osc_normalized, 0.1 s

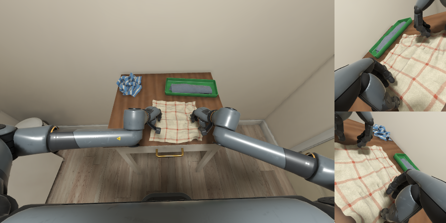R 472 -165 848, 3 1 -100, 92 39 3, 33, tips 17 22 124, 26 71 124, 6 71 124, -15 72 121. L 483 47 851, 3 -2 -100, -92 39 -4, 32, tips 17 -22 123, 26 -71 125, 6 -71 125, -15 -72 121. Base. Head -2 54. Camera 123 -2 1440, 59 -2 -81, -3 -100 0

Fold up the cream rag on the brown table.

[-0.046, 0.010, 0.015, 0.000, -0.003, 0.096, 0.32, 0.000, 0.000, 0.000, 0.000, 0.000, 0.000, 0.000, 0.000, 0.000, 0.000, 0.000, 0.000, -0.044, 0.000, 0.012, -0.002, -0.002, -0.095, 0.31, 0.000, 0.000, 0.000, 0.000, 0.000, 0.000, 0.000, 0.000, 0.000, 0.000, 0.000, 0.000, 0.000, 0.000, 0.000, 0.000, 0.000]
